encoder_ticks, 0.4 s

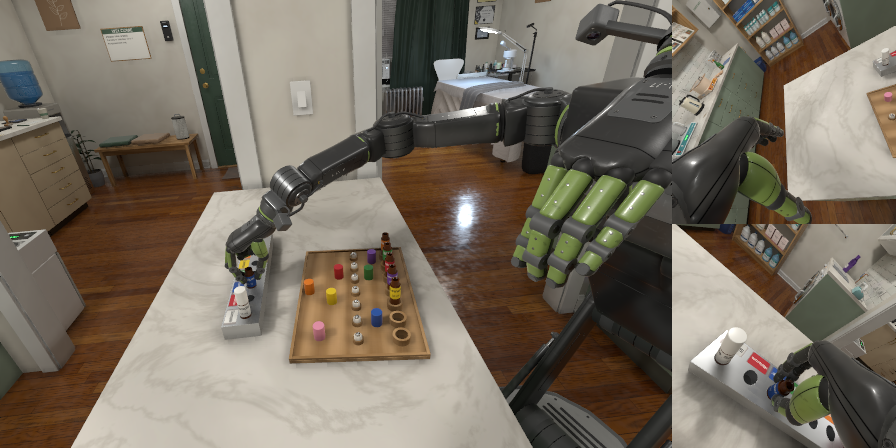R joints 82 40 -90 58 -120 51 -135, 691 -360 63, 4 -2 -100, 96 -28 4, 13, tips 14 32 124, 24 60 125, 6 61 125, -10 43 56, -22 42 51. L joints 113 41 -77 113 82 -98 71, 448 129 335, 0 0 -100, -100 0 0, 96, tips 15 12 123, 21 -106 124, 4 -106 125, -13 -107 122, -28 -104 102. Torso joints 452. Base. Camera 746 290 511, -33 -81 -48, -91 41 -6
2982,2507,1023,2705,686,2631,514,13,14,32,124,24,60,125,6,61,125,-10,43,56,-22,42,51,3339,2514,1170,3338,2982,939,2853,96,15,12,123,21,-106,124,4,-106,125,-13,-107,122,-28,-104,102,452,0,0,2048

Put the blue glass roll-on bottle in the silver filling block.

2984,2508,1023,2706,686,2633,514,0,15,44,120,23,56,123,6,54,122,-10,42,56,-21,41,51,3339,2514,1170,3338,2982,938,2853,96,15,12,123,21,-106,124,4,-106,125,-13,-107,122,-28,-104,102,452,0,0,2048
